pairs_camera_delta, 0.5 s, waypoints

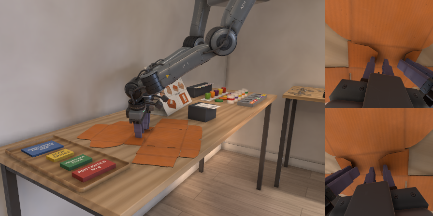R -78 84 1200, -7 100 -3, 17 4 98, 24. L -96 104 1115, 3 87 49, 18 -48 86, 24. Base. Camera 402, 2 -97 -24

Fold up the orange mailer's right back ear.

R: position x=+0 y=+5 z=+2 rotation rx=-0.3 ry=+0.0 rz=+0.1 grip=+1 | L: position x=-3 y=-48 z=-45 rotation rx=+0.4 ry=+0.1 rz=-0.1 grip=-1 | base forward=+0 left=+0 turn_left=+0.0
